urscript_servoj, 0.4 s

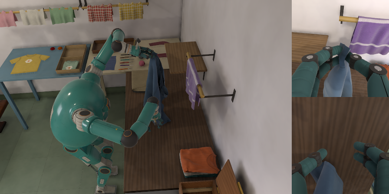R joints 105 63 -71 107 96 -90 -123, 482 -152 929, 0 0 -100, -98 -19 0, 50, tips 0 -34 146, 12 33 147, -12 33 147. L joints 150 69 -71 119 -111 93 -7, 500 111 1332, 94 0 -34, 2 -100 4, 1, tips 0 14 145, 12 -4 146, -12 -4 146. Torso joints 419. Base. Camera 447 -1220 2170, 0 74 -67, 100 -4 -5
servoj([1.8341, 1.0988, -1.2456, 1.8640, 1.6829, -1.5745, -2.1521]) # right
rq_move(154) # right
set_thumb([0.000, -0.034, 0.146]) # right
set_index([0.012, 0.033, 0.147]) # right
set_middle([-0.012, 0.033, 0.147]) # right
servoj([2.6164, 1.2072, -1.2476, 2.0800, -1.9299, 1.6294, -0.1196]) # left
rq_move(253) # left
set_thumb([0.000, 0.014, 0.145]) # left
set_index([0.012, -0.004, 0.146]) # left
set_middle([-0.012, -0.004, 0.146]) # left
set_torso([0.419])
set_base([0.000, 0.000, 0.0000])

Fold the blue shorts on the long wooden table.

rq_move(153) # right
set_thumb([0.000, -0.035, 0.145]) # right
set_middle([-0.012, 0.034, 0.146]) # right
rq_move(255) # left
set_thumb([0.000, -0.007, 0.135]) # left
set_index([0.012, 0.011, 0.138]) # left
set_middle([-0.012, 0.012, 0.138]) # left
